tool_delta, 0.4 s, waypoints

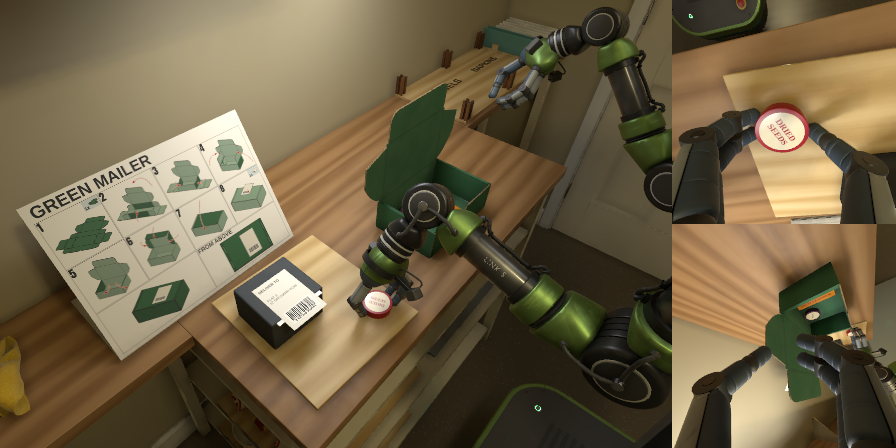R 384 491 964, -64 74 -19, 28 0 -96, 27, tips 0 -23 145, 12 22 146, -12 21 146. L 84 692 526, -4 100 6, -85 0 -53, 51, tips 0 34 145, 12 -34 147, -12 -35 147. Base. Camera 720, 1 68 73, 100 -1 0

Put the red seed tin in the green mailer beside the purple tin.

R500500500500500500500t500499500i500500500m500500500 L484486416500498498485t500491498i500505500m500509499 B500500500
